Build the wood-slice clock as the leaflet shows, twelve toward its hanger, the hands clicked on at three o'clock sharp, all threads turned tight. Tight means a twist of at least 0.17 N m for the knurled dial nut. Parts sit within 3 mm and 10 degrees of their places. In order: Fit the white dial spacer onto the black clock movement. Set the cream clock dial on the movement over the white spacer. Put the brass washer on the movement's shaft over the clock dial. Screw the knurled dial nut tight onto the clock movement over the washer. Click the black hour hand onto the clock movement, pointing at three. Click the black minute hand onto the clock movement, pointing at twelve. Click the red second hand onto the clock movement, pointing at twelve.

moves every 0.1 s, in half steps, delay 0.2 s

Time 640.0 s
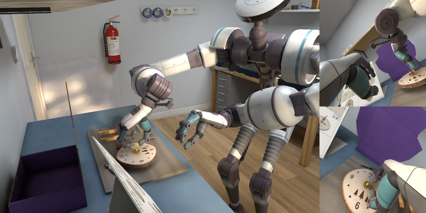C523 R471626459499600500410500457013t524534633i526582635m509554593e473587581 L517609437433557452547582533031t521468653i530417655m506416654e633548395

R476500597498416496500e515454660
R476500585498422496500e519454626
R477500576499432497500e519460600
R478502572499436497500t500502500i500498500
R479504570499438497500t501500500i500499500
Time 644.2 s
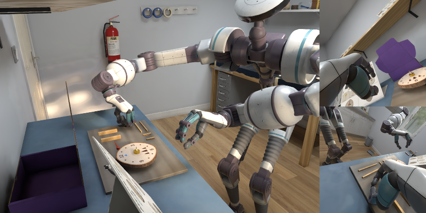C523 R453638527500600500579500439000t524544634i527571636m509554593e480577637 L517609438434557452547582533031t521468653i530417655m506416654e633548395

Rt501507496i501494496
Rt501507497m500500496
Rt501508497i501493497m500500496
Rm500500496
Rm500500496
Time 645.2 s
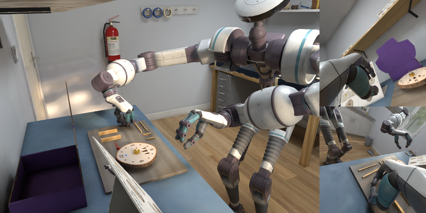C523 R453638527500600500579500439000t524544634i527571636m509554582e480577637 L517609438434557452547582533031t521468653i530417655m506416654e633548395

R503480485500506500500e497488498
R508474470500512500500m500502498
R514468447500520500500
R520464424500530500500
R524460407499536502500
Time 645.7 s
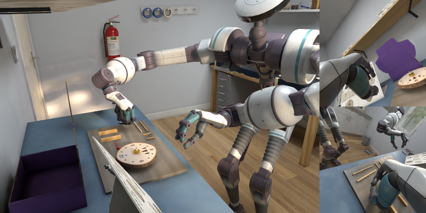C523 R455632522500600500575500434000t524544634i527571636m509556579e480576636 L517609438434557452547582533031t521468653i530417655m506416654e633548395

R526458401499538502500
R528462398497540501500e484498453
R527468395497542501500e483496450
R528478394497542501500e483500443
R529488389497542501500e484504434
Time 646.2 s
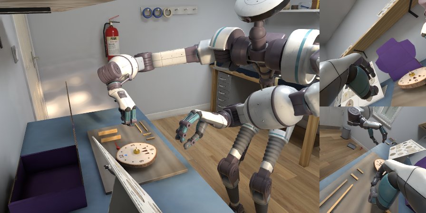C523 R461622496500600501548501412000t524544634i527571636m509556578e476576625 L517609438434557452547582533031t521468653i530417655m506416654e633548395

R530496388497544501500e486504428
R529500389497544501500
R526502397498540503500
R524502407498536503500
R519504429496528502500
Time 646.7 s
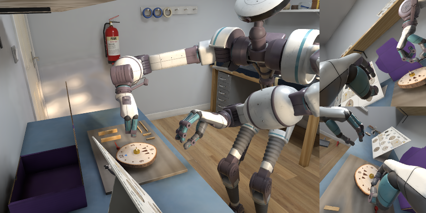C523 R469620466501600501510501400000t524544634i527571636m509556578e471577606 L517609438434557452547582533031t521468653i530417655m506416654e633548395

R514506451496520502500
R507508476499510502500
R501508491499504502500
R498506499
R502504501
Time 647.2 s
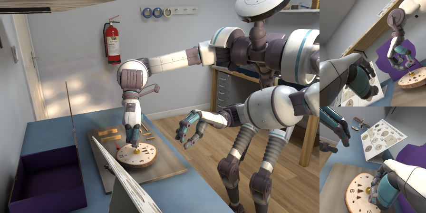C523 R472621452500600500490501400000t524544634i527571636m509556578e470579591 L517609438434557452547582533031t521468653i530417655m506416654e633548395

hold
hold
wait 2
R500502500
R500502500500498500500
R500504500
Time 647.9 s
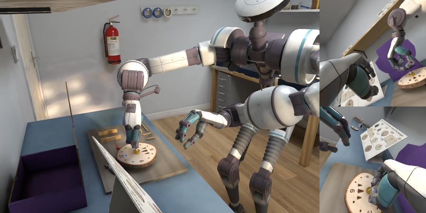C523 R472622452500600500490500401000t524544634i527571636m509556578e471580591 L517609438434557452547582533031t521468653i530417655m506416654e633548395

R500506500e499494502
R500508500
R499510502
R501514503
R500512500
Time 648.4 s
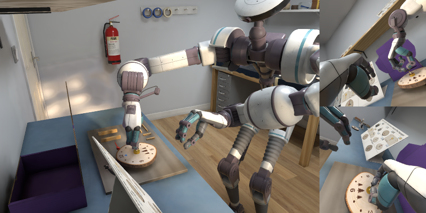C523 R472623451500600500491500400000t524544634i527571636m509556578e471579591 L517609438434557452547582533031t521468653i530417655m506416654e633548395

R500510500
R500506500
R500504500
Rt501507497i502492496
hold
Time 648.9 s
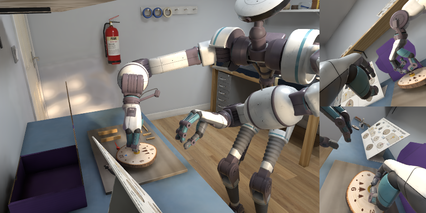C523 R472625452500600500491500400000t524544634i527571636m509556578e471580592 L517609438434557452547582533031t521468653i530417655m506416654e633548395

hold
R500502500
R500500500
hold
R500498500
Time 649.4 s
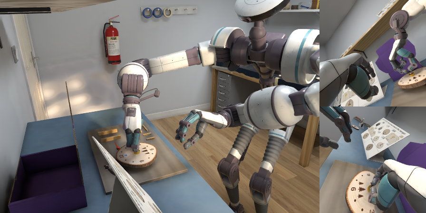C523 R472625452500600500491500400000t524544634i528570636m509556578e471580592 L517609438434557452547582533031t521468653i530417655m506416654e633548395

R500498500500502500500
R500500500
R500502500
R500504500
R500506500
